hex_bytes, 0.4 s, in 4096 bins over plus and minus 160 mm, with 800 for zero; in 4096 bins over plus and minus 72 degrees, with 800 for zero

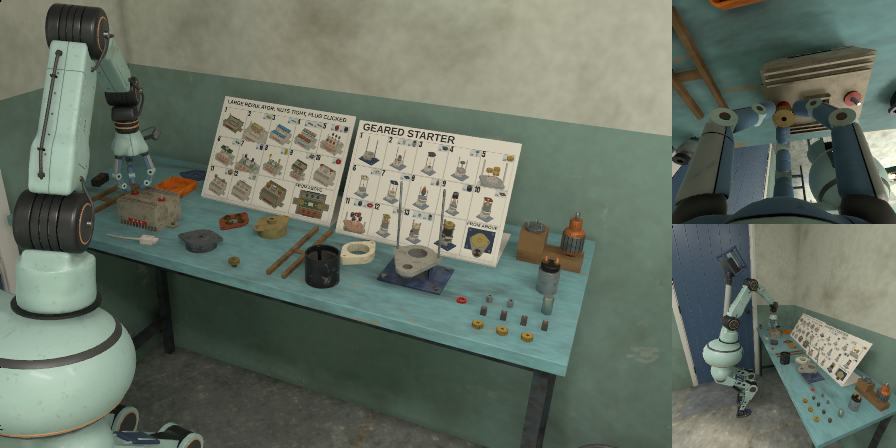R -525 686 1621, 0 100 -1, 43 -1 -90, 25, tips 0 -20 146, 18 10 146, -19 10 146. Base. Camera 783, 1 44 90, 100 -1 0

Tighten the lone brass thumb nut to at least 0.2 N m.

8018007F17FD807369BF28007C580481E8158027D9822802800800800
